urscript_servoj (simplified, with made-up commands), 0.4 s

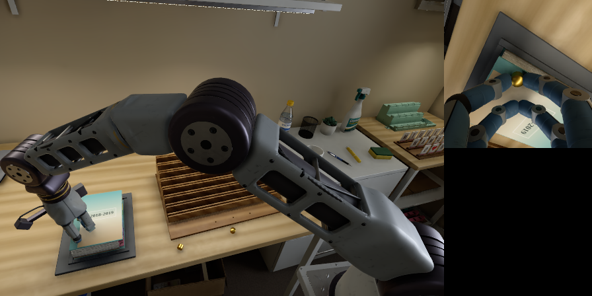R joints 21 55 65 -7 63 30, 932 -282 873, -10 -8 -99, 67 -74 -1, 10, tips 18 -13 147, 18 13 146, -18 6 146, -18 -5 146. Torso joints 387. Base. Camera 693 164 1458, -19 -79 -58, -98 16 10
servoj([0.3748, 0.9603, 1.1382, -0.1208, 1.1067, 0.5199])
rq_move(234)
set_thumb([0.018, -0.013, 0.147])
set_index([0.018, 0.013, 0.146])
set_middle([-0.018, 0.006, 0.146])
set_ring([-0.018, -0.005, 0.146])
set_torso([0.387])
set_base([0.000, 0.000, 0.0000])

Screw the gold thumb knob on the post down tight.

servoj([0.3875, 0.9817, 1.0942, -0.0213, 1.1939, 1.4262])
rq_move(255)
set_thumb([0.018, 0.000, 0.141])
set_index([0.018, -0.007, 0.137])
set_middle([-0.018, -0.011, 0.137])
set_ring([-0.018, 0.013, 0.137])
set_base([0.000, 0.000, -0.0001])
